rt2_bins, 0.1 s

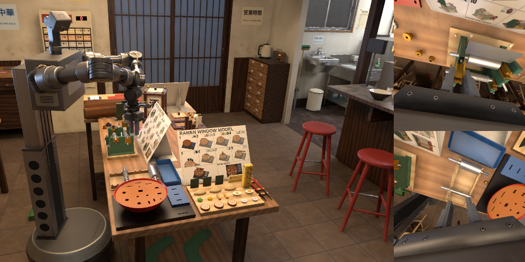R 499 -220 280, 0 -1 -100, 77 -64 1, 30. L 379 199 181, -33 -9 -94, 29 -96 0, 22. Base. Camera 772 -1791 941, 3 92 -38, 100 -2 4

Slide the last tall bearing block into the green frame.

0 128 128 128 128 128 128 185 128 128 126 128 128 128 254 128 128 128
